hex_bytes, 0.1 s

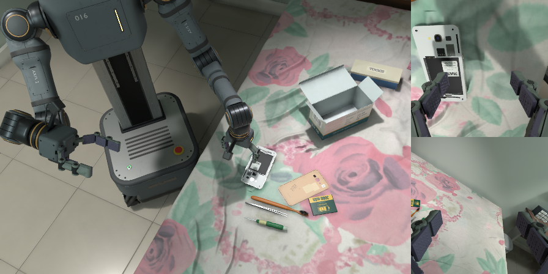R -291 703 449, 92 13 -36, -25 -50 -83, 106. L -3 1145 721, -1 100 4, -89 -3 45, 92. Camera 1204, -9 82 57, 99 11 0

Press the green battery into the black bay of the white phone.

8008008008008008000017EA75C7EE7E17F57EA224
